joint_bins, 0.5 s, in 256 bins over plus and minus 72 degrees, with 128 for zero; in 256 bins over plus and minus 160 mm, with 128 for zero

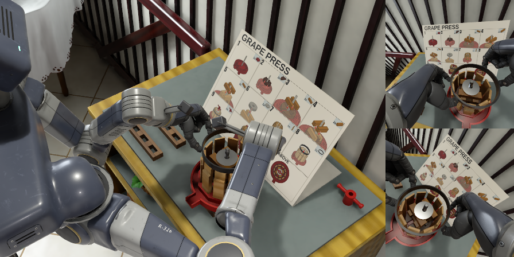R joints 61 100 -91 96 102 -50 7, 521 -199 200, -7 11 -99, 87 50 0, 29, tips 14 16 124, 15 77 125, 6 43 74, -10 41 66, -21 39 60. L joints -33 39 -20 106 -22 -110 79, 454 -83 200, 24 -42 -87, -87 -50 0, 29, tips 14 -16 124, 16 -78 126, 6 -44 74, -10 -40 66, -21 -39 60. Torso joints 601. Base. Camera -27 -725 1143, 38 55 -75, 82 -57 0

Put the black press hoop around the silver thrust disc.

128 127 127 128 127 129 128 38 129 129 129 128 128 128 128 128 128 128 128 128 128 128 128 128 126 128 129 128 129 128 38 129 128 128 128 128 128 128 128 128 128 128 128 128 128 128 128 128 128 128
